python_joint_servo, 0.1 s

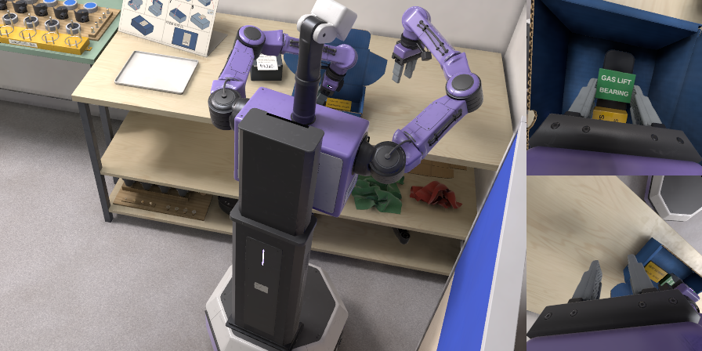R joints 122 31 70 79 -25 -114 22, 557 -163 948, -1 0 -100, -86 51 1, 44. L joints 102 18 71 83 -42 -118 26, 512 104 779, -8 33 -94, 97 24 0, 54. Torso joints 582. Base. Camera -1125 -389 2081, 65 27 -71, 43 -90 4
right.servo_j([2.126, 0.547, 1.218, 1.378, -0.443, -1.990, 0.384])
right.gripper.move(0.044)
left.servo_j([1.774, 0.319, 1.246, 1.456, -0.727, -2.065, 0.453])
left.gripper.move(0.054)
torso.move(0.582)
base.move(0.000, 0.000, 0.000)

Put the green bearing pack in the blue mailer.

left.servo_j([1.774, 0.318, 1.246, 1.455, -0.728, -2.064, 0.452])
left.gripper.move(0.067)
